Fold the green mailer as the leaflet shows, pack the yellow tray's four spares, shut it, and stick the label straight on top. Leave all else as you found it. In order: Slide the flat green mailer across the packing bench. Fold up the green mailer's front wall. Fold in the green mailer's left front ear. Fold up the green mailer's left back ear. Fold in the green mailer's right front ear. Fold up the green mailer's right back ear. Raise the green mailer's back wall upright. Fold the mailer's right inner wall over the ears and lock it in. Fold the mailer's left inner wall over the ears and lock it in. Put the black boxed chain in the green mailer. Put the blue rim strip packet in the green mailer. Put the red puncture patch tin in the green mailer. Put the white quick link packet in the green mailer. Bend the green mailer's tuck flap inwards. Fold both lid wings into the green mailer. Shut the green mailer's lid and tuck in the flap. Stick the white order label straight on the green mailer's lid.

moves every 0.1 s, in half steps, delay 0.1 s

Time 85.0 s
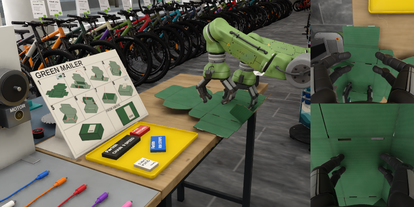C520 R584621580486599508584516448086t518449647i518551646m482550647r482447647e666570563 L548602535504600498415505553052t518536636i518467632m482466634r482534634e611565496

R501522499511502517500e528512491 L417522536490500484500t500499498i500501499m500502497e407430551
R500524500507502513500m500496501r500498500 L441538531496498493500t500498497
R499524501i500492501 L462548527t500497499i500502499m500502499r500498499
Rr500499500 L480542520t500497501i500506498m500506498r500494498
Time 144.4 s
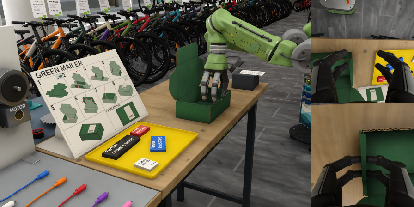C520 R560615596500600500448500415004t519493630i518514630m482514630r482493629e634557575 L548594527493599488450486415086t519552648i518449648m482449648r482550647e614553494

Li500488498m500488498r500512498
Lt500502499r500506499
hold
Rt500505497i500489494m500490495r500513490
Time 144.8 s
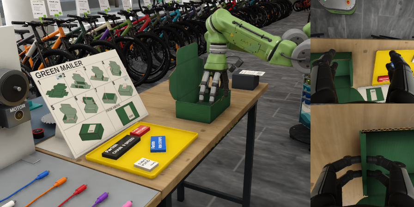C520 R560615596500600500448500415004t519493630i518514630m482514630r482493629e634557575 L548594527493599488450486415126t519573647i518427647m482427647r482573647e614553494

Rt500499500i500499500m500499500r500501500
Ri500501500m500501500r500499500
Rt500498500i500502500m500502500r500498500
Rt500498500i500502500m500502500r500498500
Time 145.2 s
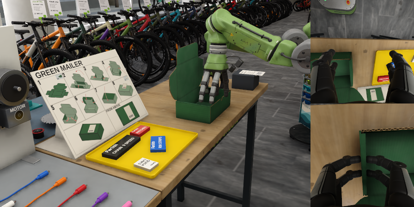C520 R560615596500600500448500415007t519491630i518515631m482516630r482492630e634557575 L548594527493599488450486415126t519574647i518426647m482426647r482574647e614553494

Rt500497500i500502500m500502500r500498500
Rt500490500i500507500m500508500r500489500
Rt499491500i500506500m500506500
Ri500503500m500503500r500492501
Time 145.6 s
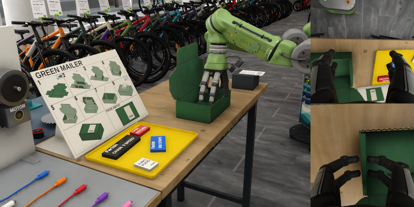C520 R560615596500600500448500415019t519484630i518520631m482521630r482486630e634557575 L548594527493599488450486415126t519574647i518426647m482426647r482574647e614553494

Ri500499500m500499500
R504480499t500499500m500498500 L489498494500516500500t500494500i500506500m500506500r500494500
R506448497i500499500m500498500 L462500485501542496500t500488500i500511500m500511500r500488500
R510424501501498501500t500505500i500495500m500495500r500505500 L443500478501560493500t500488500i500512500m500512500r500489500
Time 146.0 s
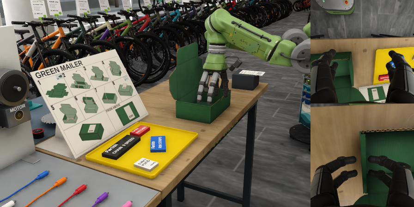C520 R560612595500600500448500415024t518480630i518520631m482521630r482481631e634557575 L546594527492599489443486419123t519570647i518430647m482430647r482570647e614553494

R516416507500494500500 L438502475501568493500t500491500i500511500m500511500r500489500
R531428525501478499500i500495500m500495500r500505500 L438502475503568494500t500494500i500511500m500511500r500489500
R551452548503454500500t500503500i500495500m500495500r500505500 L439502476503568494500t500496500i500511500m500511500r500489500
R567472569504436499500i500495500m500495500r500505500 L439500476501568496500t500495500i500511500m500511500r500489500
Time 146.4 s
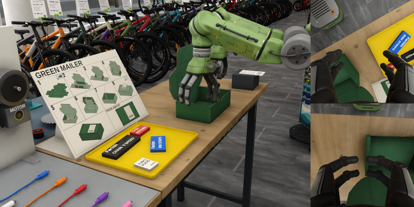C520 R564597599499600501458501409014t518485630i518515631m482516630r482486631e636554576 L532595522494600494411492456096t519557647i518445647m482445647r482555647e605550493

R573482577506430500500t500503500i500495500m500495500r500505500 L439498476503568497500t500494500i500504500m500504500r500496500
R575486580506428500500t500503500i500495500m500495500r500505500 L439500476503568497500t500492500i500504500m500504500r500496500
R577486582506428500500t500504500i500495500m500495500r500505500 L438500475503568494500t500492500i500504500m500504500r500496500
R575486580506430500500t500504500i500495500m500495500r500505500 L438500475503568494500t500498500i500510499m500510499r500490499
